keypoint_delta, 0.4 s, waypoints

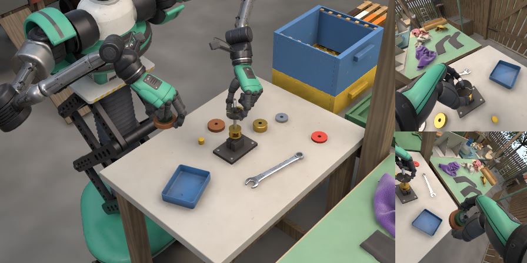R -127 825 1039, 0 100 1, 94 0 -34, 50, tips 15 13 125, 24 78 125, 6 78 126, -10 43 56, -22 42 51. L 56 973 1244, -35 91 -24, -57 0 82, 27, tips 15 -17 124, 15 -75 125, 7 -44 67, -10 -40 60, -21 -40 54. Base. Camera 1941, -4 64 77, 100 6 0

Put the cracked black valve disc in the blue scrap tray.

R500499501513499494486499504t501519497i499491499m500489498r500500500l500500500 L490430490508500488492500512t502480496i502521495m500500496r500499498l500500498 B500500500
